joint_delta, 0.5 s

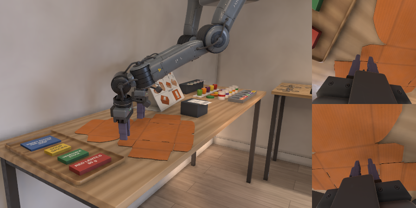R joints 2 4 -26 74 -24 -66 74, 380 -68 49, 6 12 -99, -42 -90 -14, 24. L joints 19 -4 0 50 -12 -72 -13, 490 168 48, -6 -12 -99, -42 -90 14, 24. Torso joints 729. Base. Camera 612 1085 402, -25 -94 -24, -97 25 2

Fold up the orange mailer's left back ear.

R524498472417536566483500 L538504492393514570490500 B500500500
